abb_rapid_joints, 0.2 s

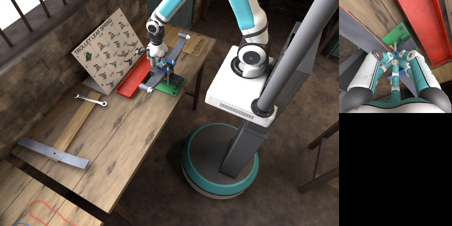R joints -6 24 122 0 34 97, 497 43 1019, 0 0 -100, -3 -100 0, 13, tips 0 -15 145, 14 -4 145, 9 11 145, -9 12 145, -14 -6 146. Torso joints 810. Base. Camera 30 793 1923, 25 -47 -85, -88 -47 0
MoveAbsJ [-5.5,23.8,122.0,0.0,34.1,97.3], vmax, fine, tool0;
g_MoveTo 13.3;
Set_thumb [0.0,-15.3,145.3];
Set_index [13.6,-4.4,145.3];
Set_middle [8.6,10.9,145.4];
Set_ring [-8.7,11.9,145.2];
Set_little [-14.4,-5.6,145.8];
Set_torso [809.9];
Set_base [0.0,0.0,0.0];

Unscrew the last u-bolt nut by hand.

MoveAbsJ [-5.5,23.6,122.2,-0.1,34.2,71.9], vmax, fine, tool0;
g_MoveTo 0.0;
Set_thumb [0.0,-7.4,141.5];
Set_index [1.7,-1.4,138.5];
Set_middle [0.5,1.2,138.5];
Set_ring [-1.1,2.1,138.5];
Set_little [-1.7,0.4,138.1];
Set_base [0.1,0.0,0.0];
